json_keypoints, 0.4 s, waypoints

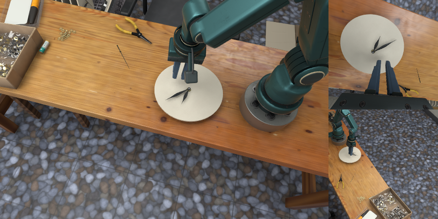R 262 1 789, 7 -15 -99, 98 18 5, 12. Camera 229 371 1293, 8 -45 -89, -97 -25 4
{"arm": {"points": [253.3, 19.4, 907.4, 246.4, -1.8, 788.4, 278.2, 4.1, 789.9]}}

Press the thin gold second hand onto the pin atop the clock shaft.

{"arm": {"points": [278.6, 21.4, 903.0, 277.0, -18.8, 788.8, 302.3, 1.3, 785.9]}}
